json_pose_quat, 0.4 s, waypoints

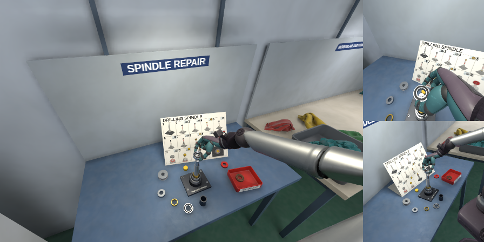R 502 119 237, -23 52 -82, 92 40 -1, 27, tips 15 17 124, 15 72 126, 7 45 62, -10 42 56, -22 42 51. Base. Camera 29 160 765, 81 7 -58, 8 -100 0
{"arm": {"position": [0.502, 0.119, 0.237], "rotation": [0.252, -0.524, -0.797, -0.161], "gripper": 0.027, "thumb": [0.015, 0.017, 0.124], "index": [0.015, 0.072, 0.126], "middle": [0.007, 0.045, 0.062], "ring": [-0.010, 0.042, 0.056], "little": [-0.022, 0.042, 0.051]}, "base": [0.000, 0.000, 0.000]}

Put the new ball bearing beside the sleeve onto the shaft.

{"arm": {"position": [0.502, 0.120, 0.158], "rotation": [0.252, -0.522, -0.798, -0.166], "gripper": 0.011, "thumb": [0.017, 0.034, 0.121], "index": [0.017, 0.055, 0.121], "middle": [0.007, 0.044, 0.063], "ring": [-0.011, 0.042, 0.056], "little": [-0.021, 0.041, 0.052]}}
